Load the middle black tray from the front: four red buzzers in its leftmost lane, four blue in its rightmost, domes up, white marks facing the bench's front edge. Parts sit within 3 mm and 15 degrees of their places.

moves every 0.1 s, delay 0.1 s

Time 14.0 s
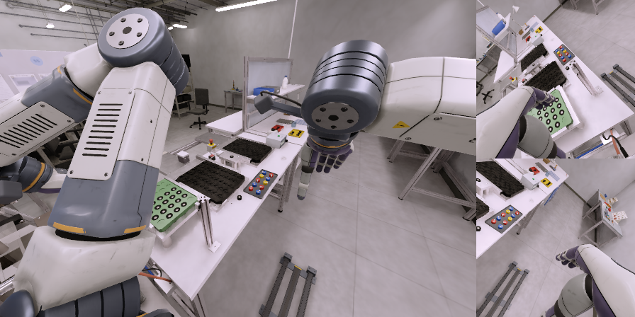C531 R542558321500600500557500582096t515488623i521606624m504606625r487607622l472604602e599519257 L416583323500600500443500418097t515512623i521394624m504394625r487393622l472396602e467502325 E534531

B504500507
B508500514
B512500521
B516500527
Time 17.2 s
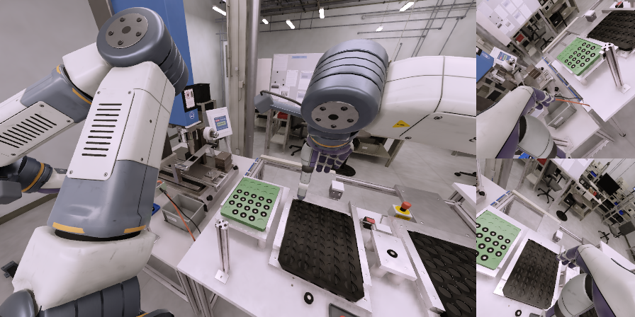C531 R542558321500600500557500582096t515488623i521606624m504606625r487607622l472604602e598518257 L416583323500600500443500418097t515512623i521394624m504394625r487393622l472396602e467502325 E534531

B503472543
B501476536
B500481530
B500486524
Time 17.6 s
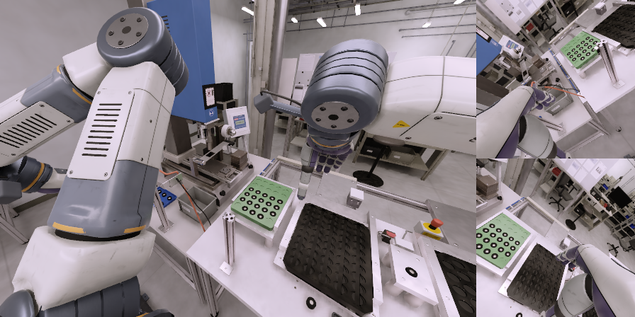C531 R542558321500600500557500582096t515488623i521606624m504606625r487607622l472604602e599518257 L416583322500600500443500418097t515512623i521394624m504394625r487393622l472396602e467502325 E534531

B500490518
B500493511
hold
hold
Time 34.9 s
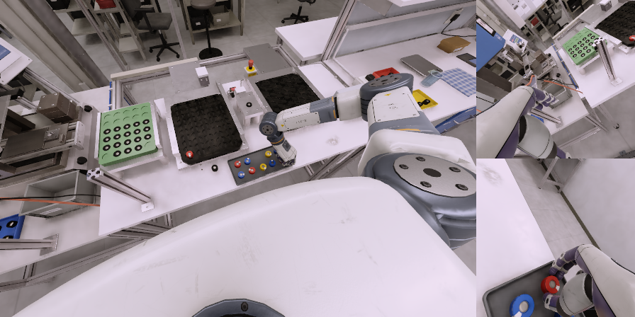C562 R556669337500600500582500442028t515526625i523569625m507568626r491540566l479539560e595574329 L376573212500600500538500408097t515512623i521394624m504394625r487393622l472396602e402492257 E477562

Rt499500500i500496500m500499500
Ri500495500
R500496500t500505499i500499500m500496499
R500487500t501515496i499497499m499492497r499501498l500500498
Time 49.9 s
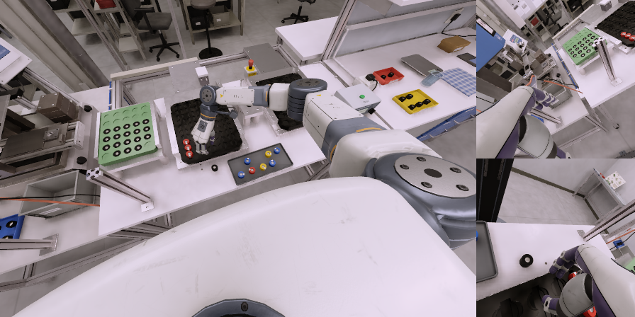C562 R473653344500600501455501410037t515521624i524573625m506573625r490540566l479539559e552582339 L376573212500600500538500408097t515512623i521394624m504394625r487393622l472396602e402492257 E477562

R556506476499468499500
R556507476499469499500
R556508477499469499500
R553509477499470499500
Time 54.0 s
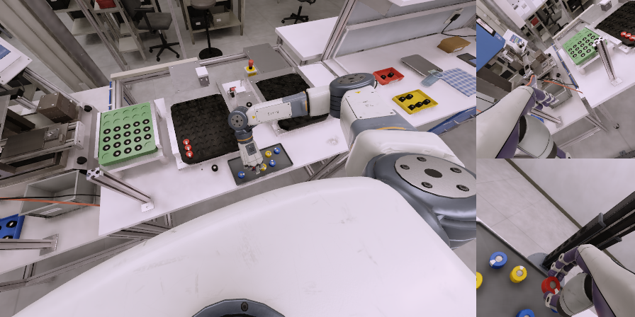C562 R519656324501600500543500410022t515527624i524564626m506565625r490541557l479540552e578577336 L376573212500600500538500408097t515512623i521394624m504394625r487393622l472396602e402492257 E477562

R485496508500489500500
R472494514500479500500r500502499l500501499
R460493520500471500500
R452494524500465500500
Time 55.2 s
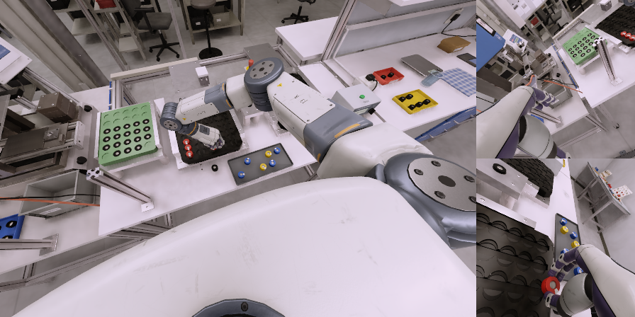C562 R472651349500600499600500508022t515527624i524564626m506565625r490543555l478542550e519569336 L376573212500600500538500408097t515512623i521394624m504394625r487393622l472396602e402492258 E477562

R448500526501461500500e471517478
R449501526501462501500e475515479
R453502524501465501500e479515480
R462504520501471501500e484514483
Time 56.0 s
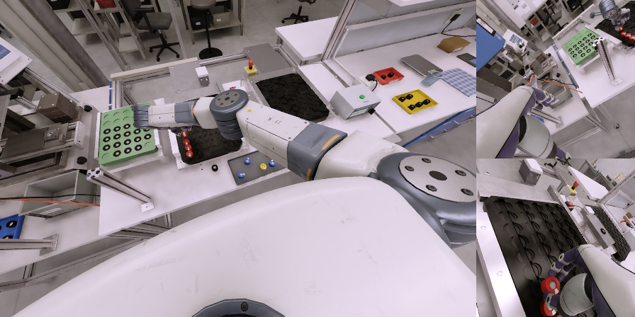C562 R439652366501600500558500581022t515527624i524564626m506565625r490543555l478542550e499579321 L376573212500600500538500408097t515512623i521394624m504394625r487393622l472396602e402492257 E477562

hold
hold
hold
hold
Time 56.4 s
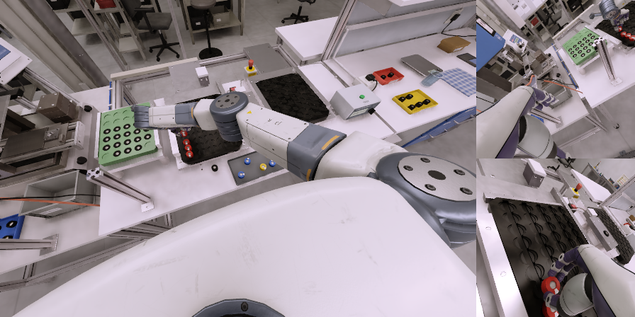C562 R438653366500600500557500582022t515527624i524564626m506565625r490543555l478542550e499579321 L376573212500600500538500408097t515512623i521394624m504394625r487393622l472396602e402492257 E477562

R500501499
hold
R500501500
hold
Ri498489496m500492497
hold
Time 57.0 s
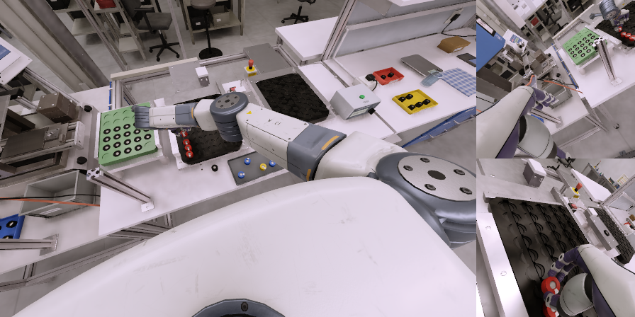C562 R438653366500600500557500582022t515527624i524564626m506565625r490543555l478542550e499579321 L376573212500600500538500408097t515512623i521394624m504394625r487393622l472396602e402492257 E477562

R500503500500501500500
R500510500500502500500
R500513500
R499512500500501500500
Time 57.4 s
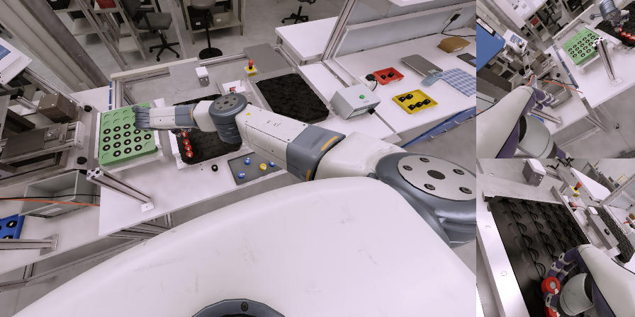C562 R438655366500600500558500581022t515527624i524564625m506565625r490543555l478542550e498580319 L376573212500600500538500408097t515512623i521394624m504394625r487393622l472396602e402492257 E477562

R500510500
R500508499
R500505500
hold
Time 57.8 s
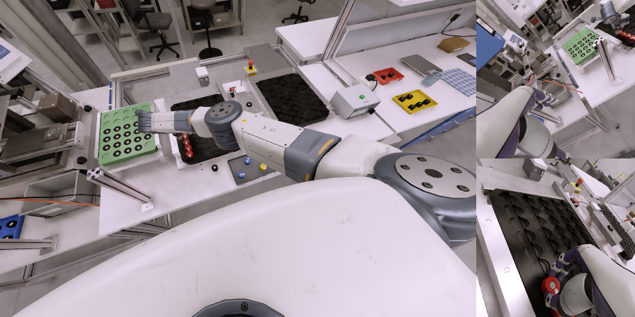C562 R438659366500600500559500581022t515527624i524564625m506565625r490543555l478542550e496582316 L376573212500600500538500408097t515512623i521394624m504394625r487393622l472396602e402492257 E477562

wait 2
Rt502514496i499492498m500494498
Rt501505499i500497499m500498499
Rt500499500i500501500m500501500
Rt500497500i500503500m500503500
R500501500t500495500i500505500m500505500
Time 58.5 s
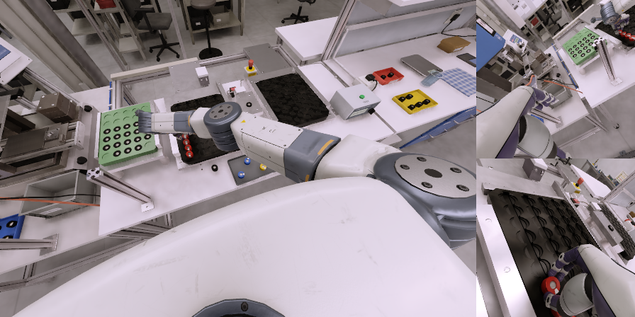C562 R438659366500600500559500581024t515527624i524565625m506566625r490543555l478542550e495583316 L376573212500600500538500408097t515512623i521394624m504394625r487393622l472396602e402492258 E477562

Rt500494500i500507500m500506500r500498504l501498502
Rt500493500i500508500l501498505
Rr500498507l500499504
R500500500t501495501i500504500l500499506
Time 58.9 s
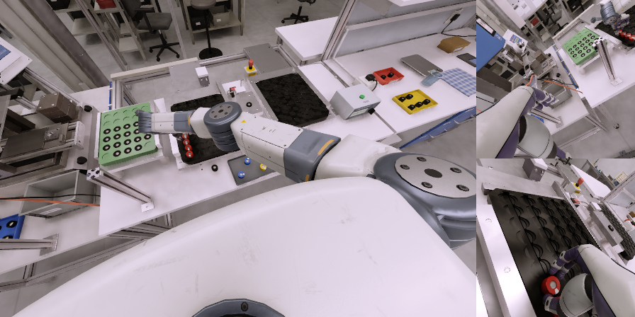C562 R438659366500600500559500581035t515522624i524572625m506572625r490542558l479540552e496583316 L376573212500600500538500408097t515512623i521394624m504394625r487393622l472396602e402492258 E477562

R501492500r500500502
R505485500t501502500i499500500m500499500r500499504l501499504
R519485499t500509499i500496500m500497499r500499502l501500501
R535490495t500514498i500494500m500495499r500500499l501501498
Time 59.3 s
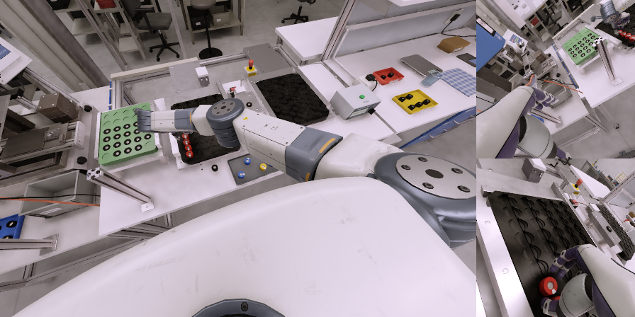C562 R439656366500600500559500581041t515517625i524575625m506572625r490541563l478539558e498581319 L376573212500600500538500408097t515512623i521394624m504394625r487393622l472396602e402492258 E477562

R552493494t500502500i500499500m500499500r500500501l500500501
R563496492t500496501i500501500m500503501r500500502
R570499491499501500500i500502500r500500502l500500502
R571500491r500500501e571500521
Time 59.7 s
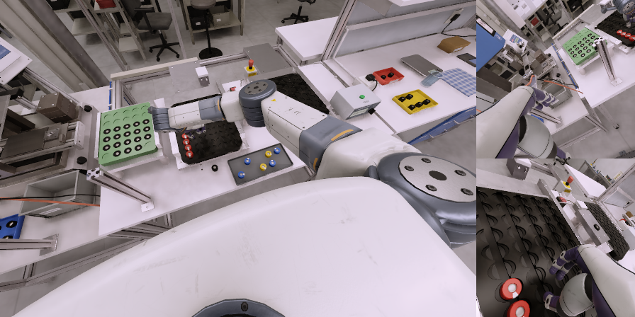C562 R457653364500600501559499581032t515525624i523572625m506570625r490540565l479539559e521579334 L376573212500600500538500408097t515512623i521394624m504394625r487393622l472396602e402492257 E477562

R570501491
R571503491
R571504490499501499500
R572504490
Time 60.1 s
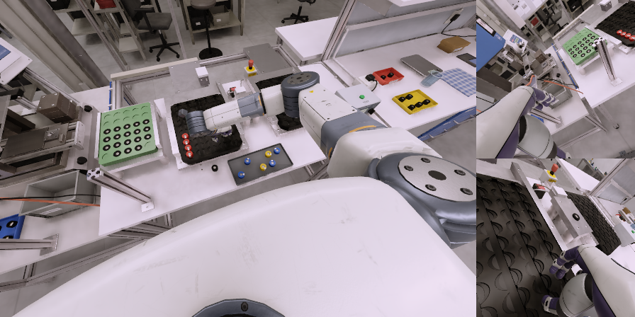C562 R486654360499600501559500580037t515521625i524573625m506573625r490540566l479539559e549579340 L376573212500600500538500408097t515512623i521394624m504394625r487393622l472396602e402492257 E477562

R570505491500501500500
R570506491500501500500
R570507491
R569507491
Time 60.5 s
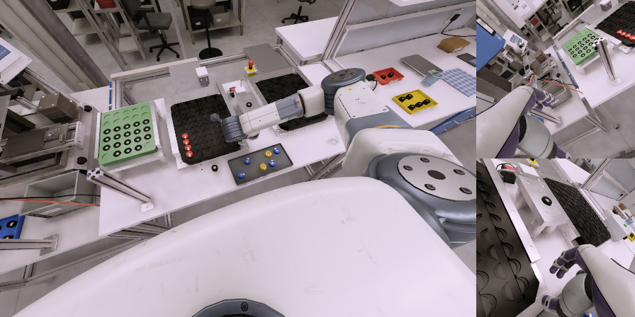C562 R515655355500600501561500580037t515521625i524573625m506573625r490540566l479539559e576576338 L376573212500600500538500408097t515512623i521394624m504394625r487393622l472396602e402492257 E477562

R566508491
R560510492500501500500
R547511493
R533512495
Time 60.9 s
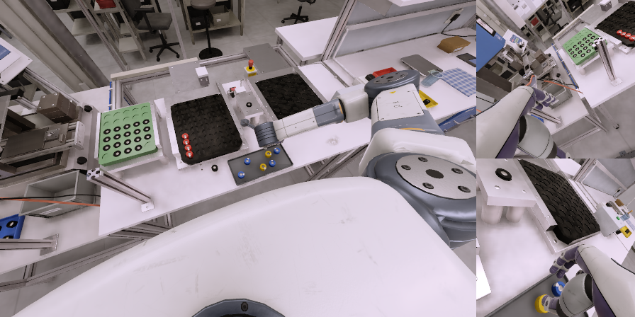C562 R542659352500600500561500579037t515521625i524573625m506573625r490540566l479539559e599571328 L376573212500600500538500408097t515512623i521394624m504394625r487393622l472396602e402492257 E477562

R518509498
hold
hold
R500500500
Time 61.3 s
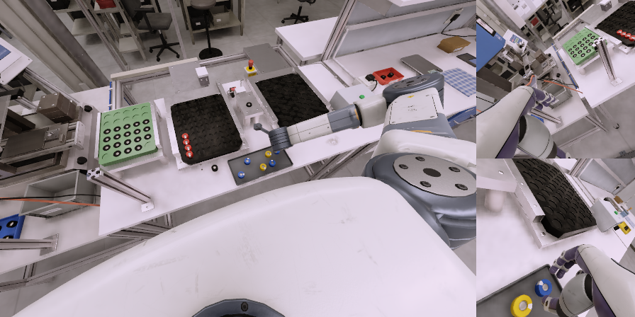C562 R551662350500600500561500579037t515521625i524573625m506573625r490540566l479539559e605570323 L376573212500600500538500408097t515512623i521394624m504394625r487393622l472396602e402492257 E477562

R500500500
R500501500
R500507501
R499512501
R499514500
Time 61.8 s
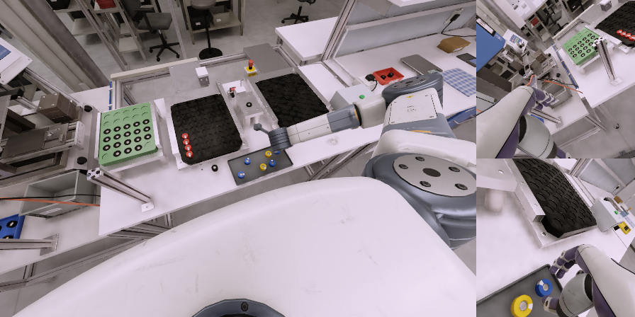C562 R551663350500600500561500579037t515521625i524573625m506573625r490540566l479539559e605571323 L376573212500600500538500408097t515512623i521394624m504394625r487393622l472396602e402492258 E477562

R500511500
R501508500
R500505500
hold
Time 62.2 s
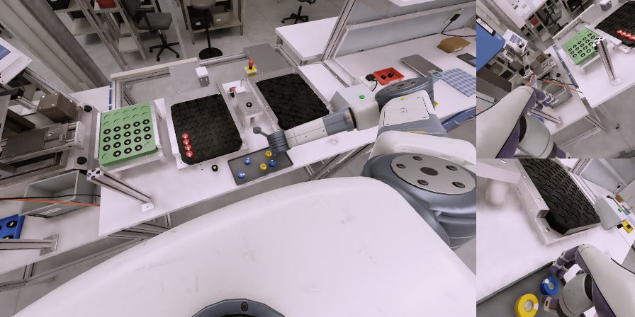C562 R551668350500600500561500579037t515521625i524573625m506573625r490540566l479539559e603573324 L376573212500600500538500408097t515512623i521394624m504394625r487393622l472396602e402492257 E477562

hold
hold
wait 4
Rt500506500i500496500m500495500
hold
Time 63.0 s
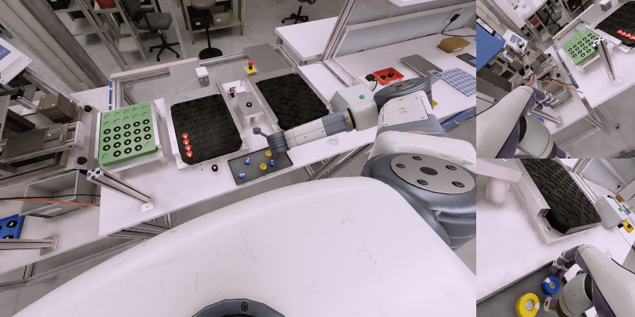C562 R551669350500600500561500579037t515521625i524573625m506573625r490540566l479539559e603573324 L376573212500600500538500408097t515512623i521394624m504394625r487393622l472396602e402492257 E477562

Rt500506500i500496500m500495500
Rt500505500i500496500m500495500
Rt500505500i500496500m501495500
Rt499500500i500496500m501500500
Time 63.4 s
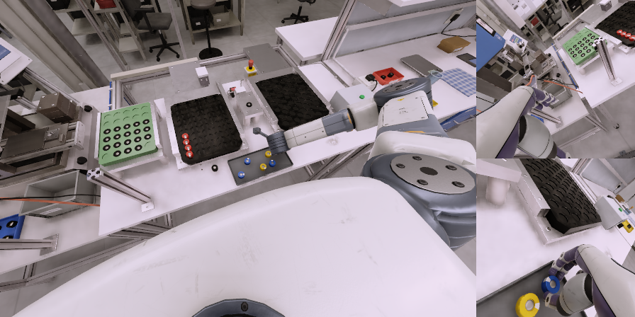C562 R551669350500600500561500579025t515527625i524568625m506567626r490540566l479539559e603573324 L376573212500600500538500408097t515512623i521394624m504394625r487393622l472396602e402492257 E477562

R500498500t500505499i500499500m500498499
R500490500t501513496i499496499m499494497r500500498l500500498
R500481500t502521493i499493497m499490496r500500497
R500472500t502518495i499492498l501500497
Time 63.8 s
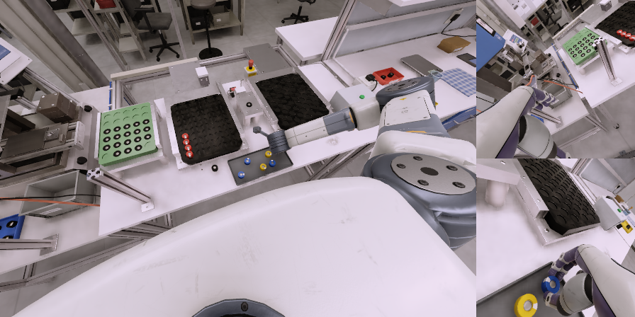C562 R551666350500600500561500579023t515528625i524567626m506567625r490540565l479539559e603572324 L376573212500600500538500408097t515512623i521394624m504394625r487393622l472396602e402492257 E477562

R500470500t501517495r500500497
R500479500r500500497l501501498
Rt501517495i499491498m500490497l501500498
Rr500500497l500500498
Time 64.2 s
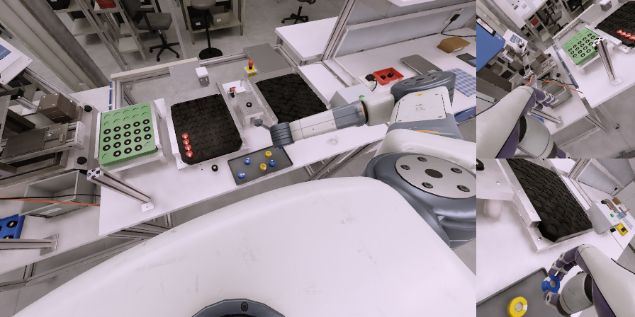C562 R551656350500600500561500579022t516529624i524567625m506567625r490540561l479540556e607568322 L376573212500600500538500408097t515512623i521394624m504394625r487393622l472396602e402492258 E477562

hold
Rr500501497l500500498
hold
R499499500499502500500m500490496l500501498
R495498500499510500500
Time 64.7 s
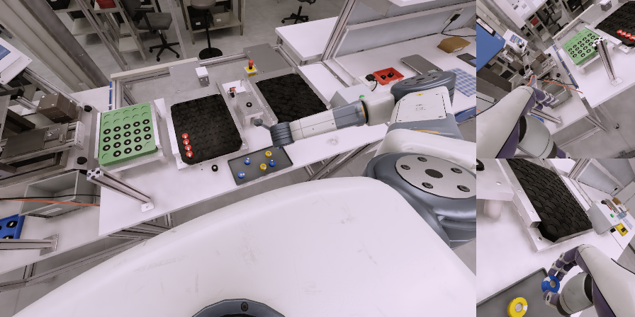C562 R551656350500600500561500579022t516529624i524566625m506566626r490541558l479540553e607568322 L376573212500600500538500408097t515512623i521394624m504394625r487393622l472396602e402492257 E477562

R489496502500521500500r499501499
R483495503500532499500
R478495504500541499500t501519494i498491497l500501499e461514523
R476496503500545500500t501520494m500489496r500501499e460515520
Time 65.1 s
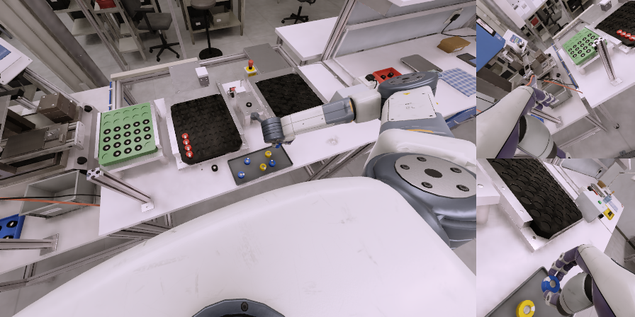C562 R547655351500600500580500560022t516529624i524566625m506566625r490541557l478541552e600571327 L376573212500600500538500408097t515512623i521394624m504394625r487393622l472396602e402492258 E477562

R475496503500547500500i498490497e460509519
R476497502499548500500r500501499e461497519
R475496504499549500500e461489519
R475496504500548500500e466489515
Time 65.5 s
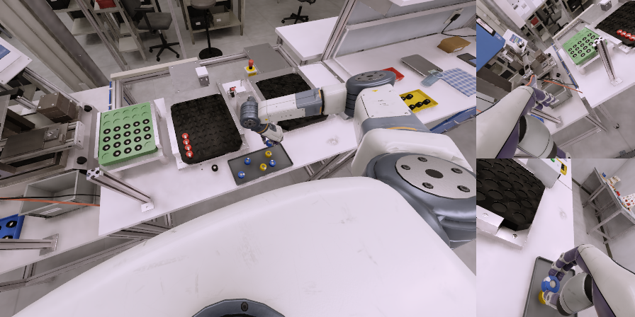C562 R537653352500600500600500499022t516529624i523566625m507566625r490542556l478542551e584574335 L376573212500600500538500408097t515512623i521394624m504394625r487393622l472396602e402492258 E477562

R475497504500548500500e473495510
R476497504500548500500
R476497504500548500500
R477498503500547500500
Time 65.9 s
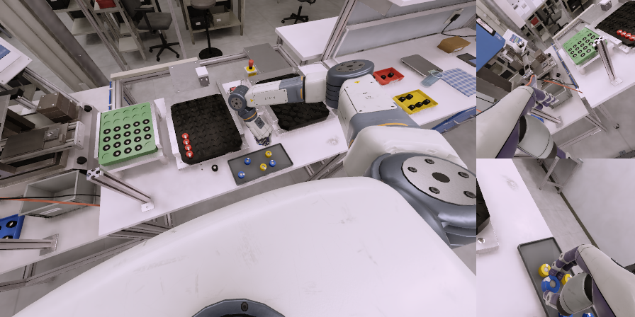C562 R527652354500600500576500435022t516529624i523566625m507566625r490543556l478542551e573572340 L376573212500600500538500408097t515512623i521394624m504394625r487393622l472396602e402492257 E477562

R477498503500548501500
R476499503500548501500
R476499504500548501500
R476499504500547500500
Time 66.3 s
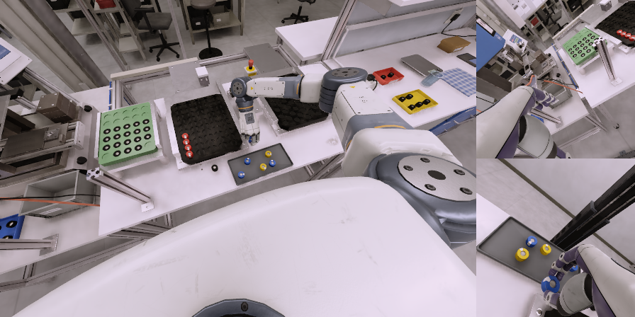C562 R517651355501600500519500402022t516529624i523566625m507566625r490543556l478542551e571575339 L376573212500600500538500408097t515512623i521394624m504394625r487393622l472396602e402492257 E477562

R476499504501548500500
R476500503501548501500
R477501503501547501500
R478502503501545501500
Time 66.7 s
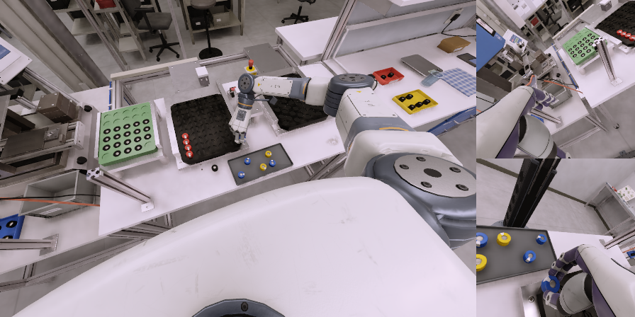C562 R507651357501600500453500412022t516529624i523566625m507566625r490543556l478542551e577578337 L376573212500600500538500408097t515512623i521394624m504394625r487393622l472396602e402492257 E477562

R480502503501540501500
R485504502501530501500
R490505501501520501500
R496504500501510501500
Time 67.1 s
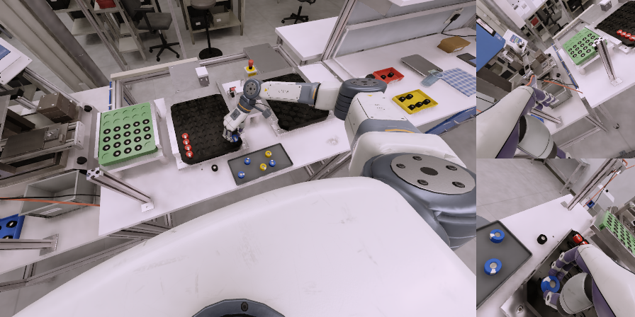C562 R499652358501600499414500450022t516529624i523566625m507566625r490543556l478542551e583579334 L376573212500600500538500408097t515512623i521394624m504394625r487393622l472396602e402492257 E477562

hold
hold
R500501500
R500507500500495500500
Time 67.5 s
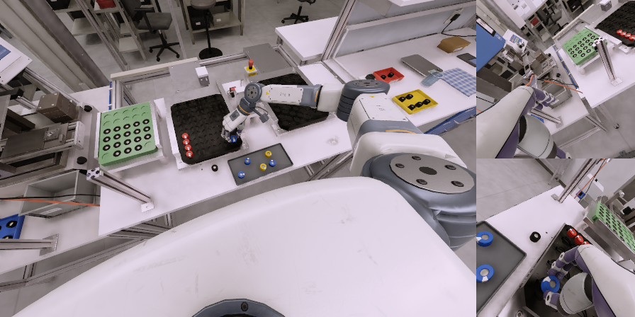C562 R498653358500600500409500458022t516529624i523566625m507566625r490543556l478542551e585579333 L376573212500600500538500408097t515512623i521394624m504394625r487393622l472396602e402492257 E477562

R500512500500491500500
R500513501500492500500
R500511501
R500509500
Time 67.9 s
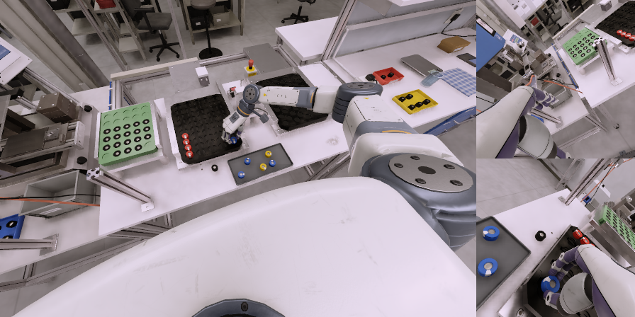C562 R498656358500600500413500450022t516529624i523566625m507566625r490543556l478542551e582581333 L376573212500600500538500408097t515512623i521394624m504394625r487393622l472396602e402492257 E477562

R501507499
hold
R500501500
hold
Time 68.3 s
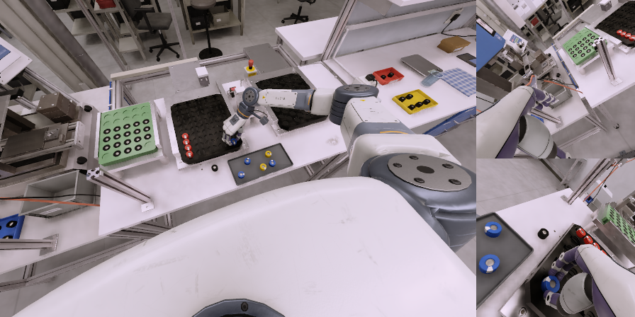C562 R498659358500600500414500449022t516529624i523566625m507566625r490543556l478542551e581582333 L376573212500600500538500408097t515512623i521394624m504394625r487393622l472396602e402492258 E477562

hold
Rt500510497i500495499m499495498
Rt499500500i500499500m500499500
Rt500498500i500502500m500502500
Rt500496500i499504500m501504500
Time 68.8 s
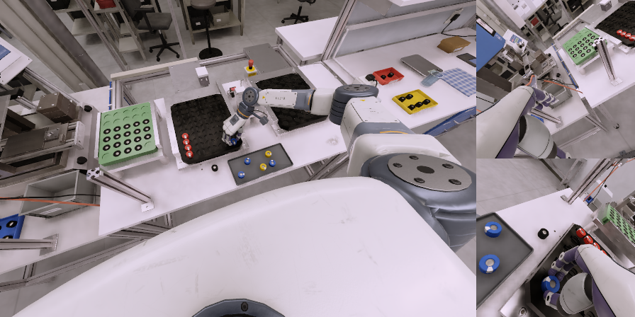C562 R498659358500600500414500449023t516528624i524566625m506566626r490543556l478542551e581582333 L376573212500600500538500408097t515512623i521394624m504394625r487393622l472396602e402492258 E477562

Rt500493500i500507500m500507500r500499502l500499501
Rt500493500i500507500r500497503l500499504
Rt499493500i500502500m500504500r500498506l500499503
Rm500502500r500499504l501499505
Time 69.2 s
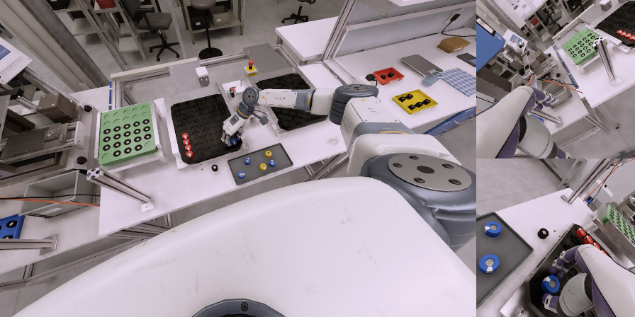C562 R498659358500600500414500449035t516523624i524573625m506572625r490541557l478541552e581582333 L376573212500600500538500408097t515512623i521394624m504394625r487393622l472396602e402492258 E477562

R500496500t499497500r500500503
R500487499500499500500r500500502l500500503
R502482490500490500500t500501500m500499500r500500502l500500502
R506485475500477500500t500502500r500500502l500500502
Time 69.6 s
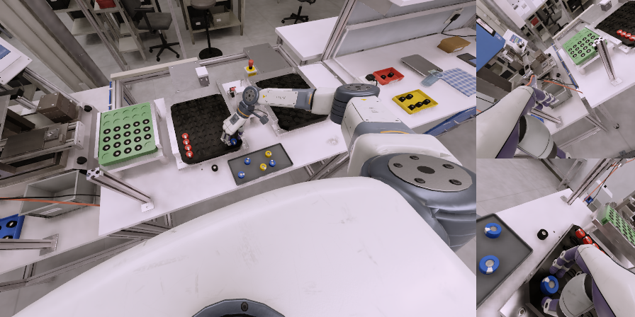C562 R498657358500600500414500449040t515518624i523572625m506574625r490540562l478540557e582581333 L376573212500600500538500408097t515512623i521394624m504394625r487393622l472396602e402492257 E477562

R508492462500466500500t500503500r500500502
R509498456500460499500r500500502
R510503452500456499500t500501500r500500502l501499501
R510507451499455500500
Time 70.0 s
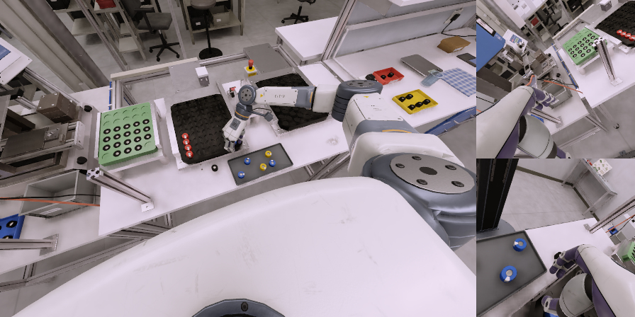C562 R501653345500600501442500418037t515521624i523572625m506573625r490540565l478540559e581580334 L376573212500600500538500408097t515512623i521394624m504394625r487393622l472396602e402492258 E477562

R510511452499456500500
R509513455499459499500
R508515463499467499500
R506516475499477499500
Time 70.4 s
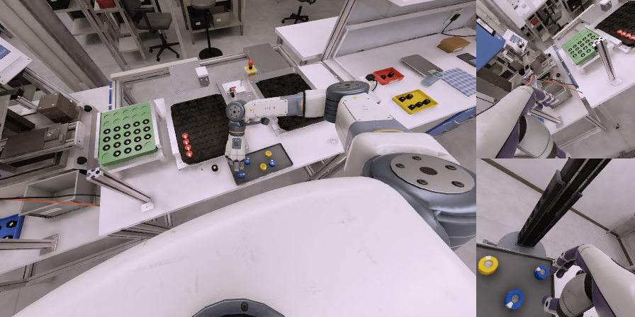C562 R505657326500600500499500400037t515521624i523572625m506573625r490540566l479539560e575582335 L376573212500600500538500408097t515512623i521394624m504394625r487393622l472396602e402492258 E477562

R503514486500487500500
R501507494500495500500
hold
hold
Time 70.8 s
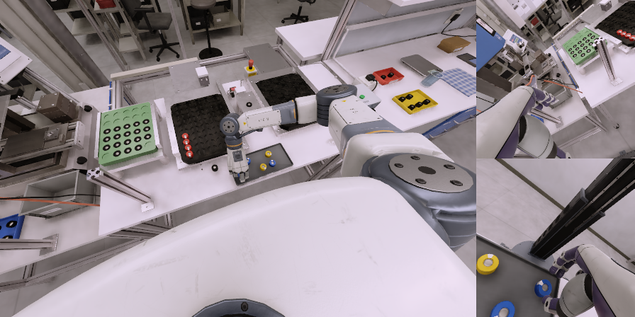C562 R506662319500600500522500402037t515521624i523572625m506573625r490540566l479539560e571585335 L376573212500600500538500408097t515512623i521394624m504394625r487393622l472396602e402492258 E477562

R500500501500500500500
hold
R500501500
R500507500
R500512500
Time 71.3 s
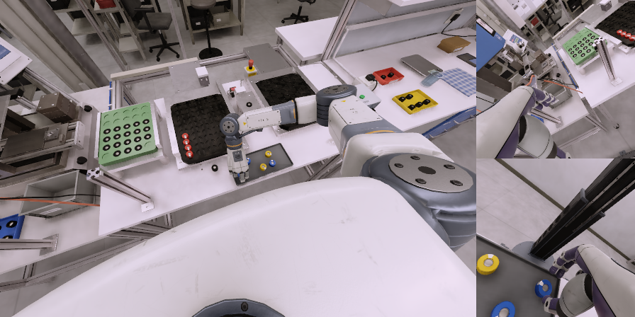C562 R506662319500600500522500402037t515521624i523572625m506573625r490540566l479539560e571585335 L376573212500600500538500408097t515512623i521394624m504394625r487393622l472396602e402492257 E477562

R500514500
R500512500
R500509500
R500505500
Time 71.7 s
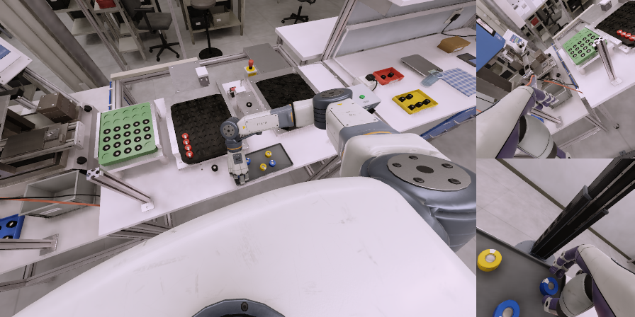C562 R506667319500600500522500402037t515521624i523572625m506573625r490540566l479539560e570587335 L376573212500600500538500408097t515512623i521394624m504394625r487393622l472396602e402492257 E477562

R500503500
hold
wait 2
Rt500505500i500495500m500495500
hold
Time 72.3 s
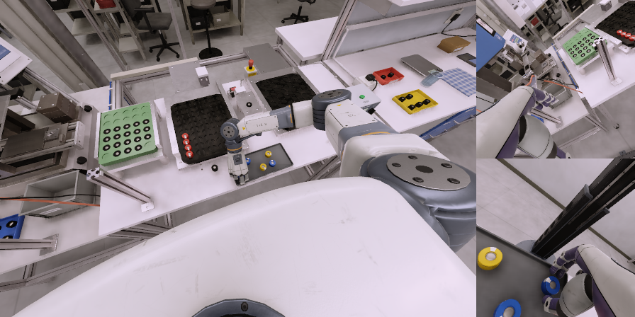C562 R506668319500600500522500402037t515521624i523572625m506573625r490540566l479539560e570588334 L376573212500600500538500408097t515512623i521394624m504394625r487393622l472396602e402492257 E477562

Rt500505500i500495500m500495500
Rt500504500i500495500m500495500
Rt500504500i500495500m500495500
Rt500499500i500495500m500497500
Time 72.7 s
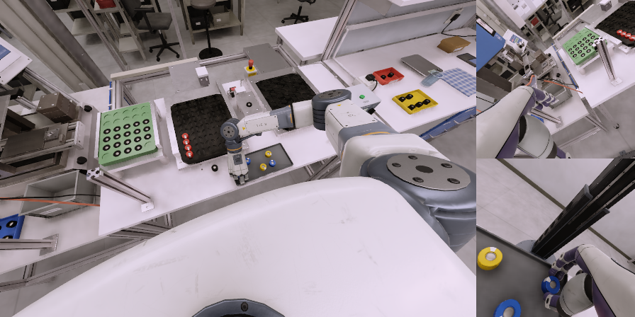C562 R506668319500600500522500402026t515526625i523567625m506567626r490540566l479539560e570588334 L376573212500600500538500408097t515512623i521394624m504394625r487393622l472396602e402492257 E477562

R500495500t501507498i500498499m500497498r500500499l500500499
R500487500t501516496i499495498m500495497r500500497l500500497
R500477500t502523493i499493497m499492496l501500497
R500469500i499491497r500500497
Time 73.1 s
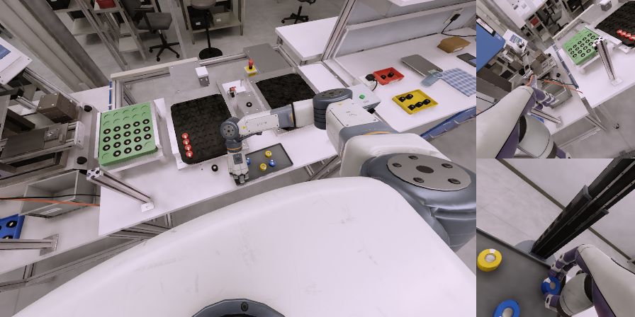C562 R506666319500600500522500402024t515527624i524565625m507565625r490540565l479539559e570587335 L376573212500600500538500408097t515512623i521394624m504394625r487393622l472396602e402492257 E477562

R500473500i499490497m499490497r500500497l501501497
R500486500t502519494
R500497500r500500497
Rr500500497l500500498
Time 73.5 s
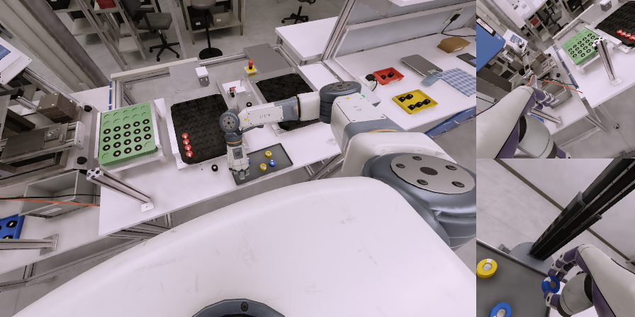C562 R506656319500600500522500402022t515528624i524565625m506566625r490540561l479540555e573583336 L376573212500600500538500408097t515512623i521394624m504394625r487393622l472396602e402492258 E477562

hold
R499499501500501500500r500501497l500500498
R497496509500507500500
R495493520500515500500
